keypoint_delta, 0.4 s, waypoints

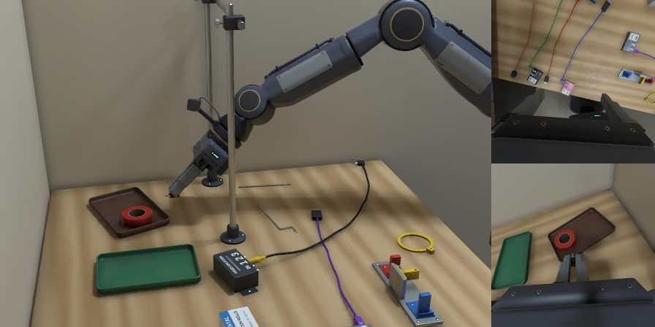R -139 556 1131, -69 69 -21, -11 19 98, 9. L 361 369 580, 0 100 0, -36 0 93, 110. Base. Camera 614, 0 41 91, 100 1 0

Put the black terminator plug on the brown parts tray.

R427499501483500566493490549 L500500500500500500500500500 B500500500
